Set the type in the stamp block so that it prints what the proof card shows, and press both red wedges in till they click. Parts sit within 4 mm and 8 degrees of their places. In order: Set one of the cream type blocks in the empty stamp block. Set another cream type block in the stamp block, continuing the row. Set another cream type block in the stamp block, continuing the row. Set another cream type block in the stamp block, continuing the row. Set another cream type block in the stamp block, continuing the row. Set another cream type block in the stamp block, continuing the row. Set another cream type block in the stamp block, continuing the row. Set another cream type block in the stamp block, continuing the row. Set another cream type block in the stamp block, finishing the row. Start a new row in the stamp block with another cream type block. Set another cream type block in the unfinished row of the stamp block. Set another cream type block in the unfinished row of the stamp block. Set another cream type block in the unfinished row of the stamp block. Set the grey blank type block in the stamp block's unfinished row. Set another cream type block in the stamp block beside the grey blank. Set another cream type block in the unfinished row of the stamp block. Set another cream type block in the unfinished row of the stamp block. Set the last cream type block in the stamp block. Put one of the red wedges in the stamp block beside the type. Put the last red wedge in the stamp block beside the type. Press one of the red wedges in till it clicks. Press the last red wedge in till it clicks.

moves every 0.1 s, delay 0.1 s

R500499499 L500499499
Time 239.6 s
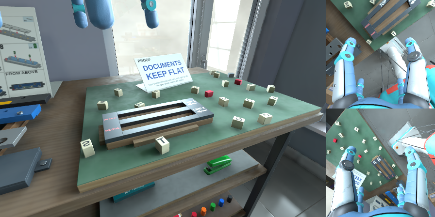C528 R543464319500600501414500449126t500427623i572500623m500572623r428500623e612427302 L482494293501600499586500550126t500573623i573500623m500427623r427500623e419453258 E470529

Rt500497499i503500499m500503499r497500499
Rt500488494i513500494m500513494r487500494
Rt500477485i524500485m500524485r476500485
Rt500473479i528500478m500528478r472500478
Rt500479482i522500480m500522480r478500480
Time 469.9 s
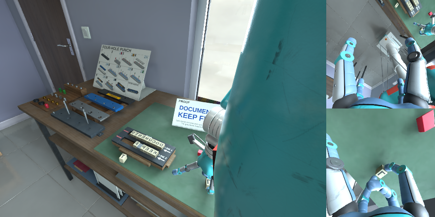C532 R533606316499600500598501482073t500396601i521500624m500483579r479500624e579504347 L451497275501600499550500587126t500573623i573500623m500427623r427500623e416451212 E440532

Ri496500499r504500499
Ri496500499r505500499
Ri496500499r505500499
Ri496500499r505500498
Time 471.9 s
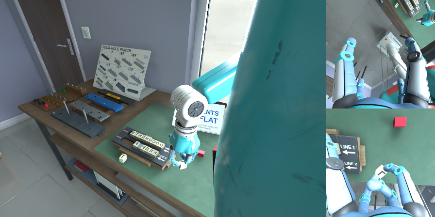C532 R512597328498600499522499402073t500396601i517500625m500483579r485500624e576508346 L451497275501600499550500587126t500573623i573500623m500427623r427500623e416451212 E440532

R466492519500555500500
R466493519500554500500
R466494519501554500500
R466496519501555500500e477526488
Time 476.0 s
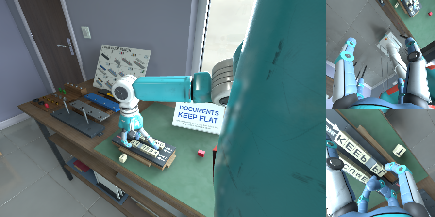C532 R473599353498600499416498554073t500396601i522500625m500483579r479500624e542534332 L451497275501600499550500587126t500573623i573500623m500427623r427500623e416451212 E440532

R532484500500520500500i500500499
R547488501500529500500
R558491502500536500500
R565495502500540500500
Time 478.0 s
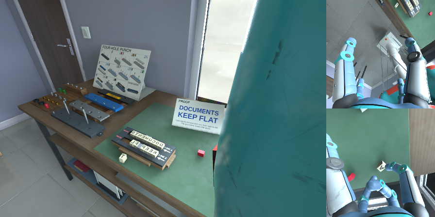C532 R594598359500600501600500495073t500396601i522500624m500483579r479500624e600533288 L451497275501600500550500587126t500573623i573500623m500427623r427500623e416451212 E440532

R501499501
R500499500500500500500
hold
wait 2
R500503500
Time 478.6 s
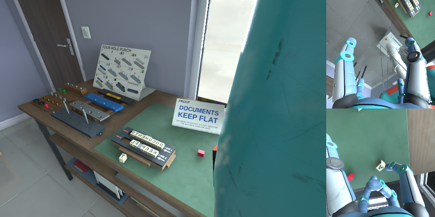C532 R594598359501600501600499494073t500396601i522500624m500483579r479500624e600533288 L451497275501600499550500587126t500573623i573500623m500427623r427500623e416451212 E440532

R500508500
R500513499
R500515499500499500500
R500513499
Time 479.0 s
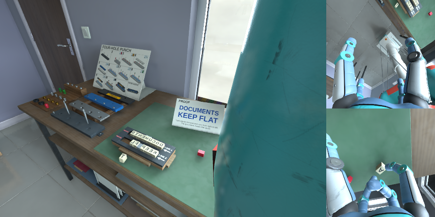C532 R594602359501600501600500495073t500396601i522500624m500483579r479500624e599534288 L451497275501600499550500587126t500573623i573500623m500427623r427500623e416451212 E440532

R500508500
R500503500
hold
hold
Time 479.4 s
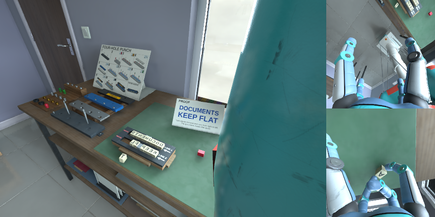C532 R594605359501600501600499495073t500396601i522500624m500483579r479500624e598535289 L451497275501600499550500587126t500573623i573500623m500427623r427500623e416451212 E440532

Ri497500500r503500500
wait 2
Ri497500500r503500500
Ri497500500r503500500
Rr503500500
Ri497500500r504500500
Ri497500500r504500499
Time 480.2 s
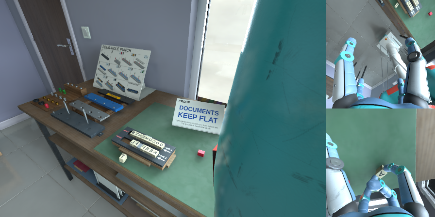C532 R594605359501600501600499495073t500396601i518500624m500483579r484500624e598535288 L451497275501600499550500587126t500573623i573500623m500427623r427500623e416451212 E440532

Rr505500499
Ri497500500r506500498
Ri496500499r506500497
Ri495500498r506500497
R500499500i494500498
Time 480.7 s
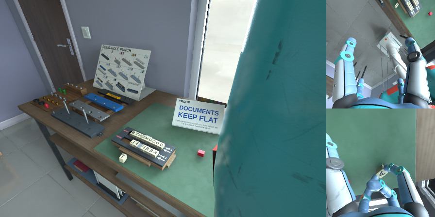C532 R594605359501600501600499495073t500396601i518500625m500483579r485500624e598535289 L451497275501600500550500587126t500573623i573500623m500427623r427500623e416451212 E440532

R498496500500499500500r506500498
R494493500500497500500
R485490499500491500500
R473489499500483500500
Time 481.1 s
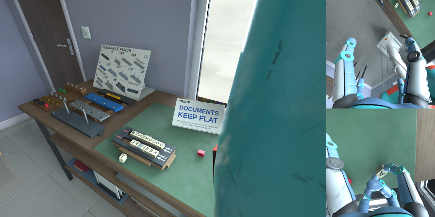C532 R592604359501600501600499499073t500396601i518500625m500483579r485500624e598535288 L451497275501600499550500587126t500573623i573500623m500427623r427500623e416451212 E440532

R460490499500475500500
R449491498500470500500
R441491498500465500500
R436491498500461500500
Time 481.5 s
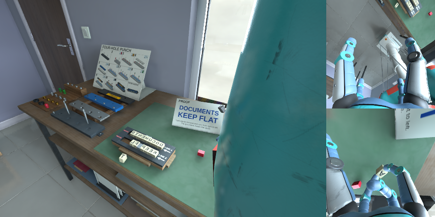C532 R573600358501600501593499537073t500396601i518500625m500483579r485500624e598535290 L451497275501600499550500587126t500573623i573500623m500427623r427500623e416451212 E440532

R434492498500460501500
R434493497499460501500
R434493497499460500500
R433492498500460500500
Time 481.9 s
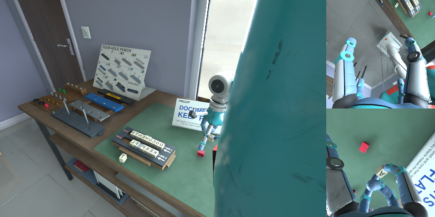C532 R544597358500600501556499583073t500396601i518500625m500483579r485500624e592536301 L451497275501600500550500587126t500573623i573500623m500427623r427500623e416451212 E440532

R433493498500459500500
R434494498500459500500
R434494498500460501500
R434495498500460501500
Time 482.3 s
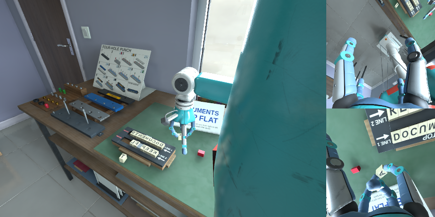C532 R515595357500600501498499600073t500396601i518500625m500483579r485500624e579537316 L451497275501600500550500587126t500573623i573500623m500427623r427500623e416451212 E440532

R434496498500460500500
R436497498499461500500
R440497498499463500500
R446498498500467501500
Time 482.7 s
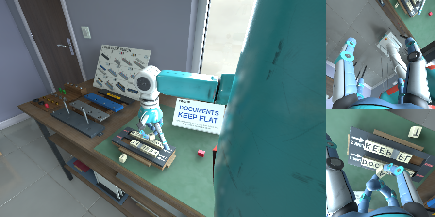C532 R486594356499600500443499582073t500396601i518500625m500483579r485500624e557536329 L451497275501600500550500587126t500573623i573500623m500427623r427500623e416451212 E440532

R456500498500473501500
R467501498500479501500
R481501499500487500500
R492500499500494500500
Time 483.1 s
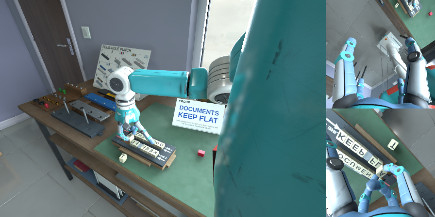C532 R469594355498600500417499555073t500396601i518500625m500483579r485500624e540533333 L451497275501600500550500587126t500573623i573500623m500427623r427500623e416451212 E440532

R498500499
hold
hold
hold
R501501500
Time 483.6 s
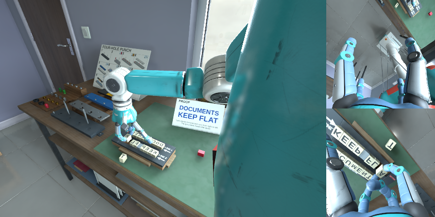C532 R467595355498600500415499553073t500396601i518500625m500483579r485500624e537533333 L451497275501600499550500587126t500573623i573500623m500427623r427500623e416451212 E440532

R502504500
R502505500
R503506501
R503506502
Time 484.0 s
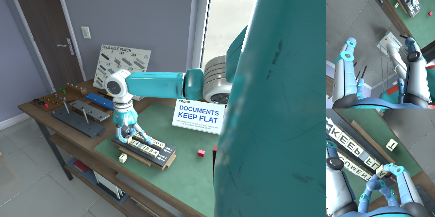C532 R468597355498600499415499553073t500396601i518500625m500483579r485500624e537533333 L451497275501600499550500587126t500573623i573500623m500427623r427500623e416451212 E440532

R503505502
R502505500
R501505499
R501503499
